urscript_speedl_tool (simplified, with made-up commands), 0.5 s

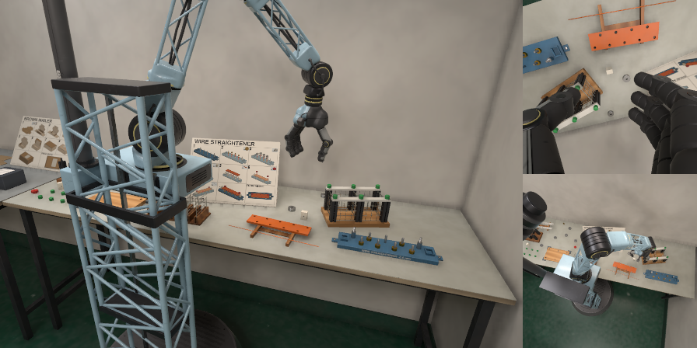R 175 337 1104, -2 99 10, -83 -8 56, 75, tips 0 -56 176, 30 43 178, 0 42 178, -30 42 178. Base. Camera 653, 1 36 93, 100 -2 0

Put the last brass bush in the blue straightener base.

speedl(in_tool([-0.015, 0.240, -0.018, -0.09, -0.05, -0.12]), a=5)
rq_move(198)
set_thumb([0.000, 0.033, 0.000])
set_index([0.000, -0.034, 0.000])
set_middle([0.000, -0.034, 0.000])
set_ring([0.000, -0.035, 0.000])
set_base([0.000, 0.000, 0.000])
